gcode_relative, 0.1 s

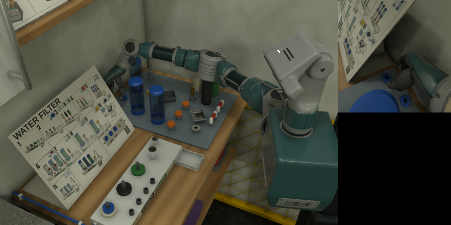R 665 -413 79, -7 27 -96, 94 34 3, 31, tips 15 15 124, 15 78 125, 7 43 74, -10 40 66, -21 40 59. Base. Camera 282 708 962, 10 -76 -64, -99 -12 -2

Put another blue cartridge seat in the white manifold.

G91 G1 X-0.5 Y-0.1 Z-9.4 A0.5 B0.3 C0.0 S21.8
